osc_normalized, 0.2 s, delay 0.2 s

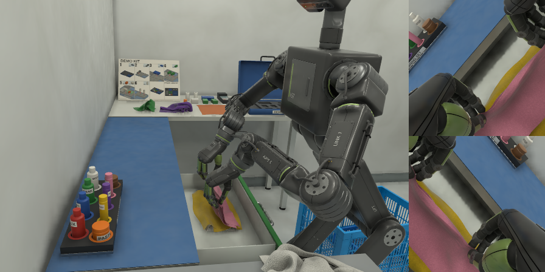R 351 -93 790, -8 -3 -100, 95 29 -8, 0, tips 16 43 122, 21 57 125, 4 57 124, -13 53 121, -28 55 109. L 359 73 789, -6 2 -100, -95 29 6, 0, tips 15 -42 123, 20 -56 125, 4 -56 124, -13 -51 122, -28 -53 110. Base. Camera 590 987 1321, -18 -93 -32, -98 17 5

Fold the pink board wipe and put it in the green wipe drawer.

[0.042, 0.002, -0.039, 0.014, -0.022, 0.000, 1.00, 0.000, 0.000, 0.000, 0.000, 0.000, 0.000, 0.000, 0.000, 0.000, 0.000, 0.000, 0.000, 0.000, 0.000, 0.000, 0.049, 0.002, -0.044, -0.011, -0.011, -0.001, 1.00, 0.000, 0.000, 0.000, 0.000, 0.000, 0.000, 0.000, 0.000, 0.000, 0.000, 0.000, 0.000, 0.000, 0.000, 0.000, 0.000, 0.000, 0.000]
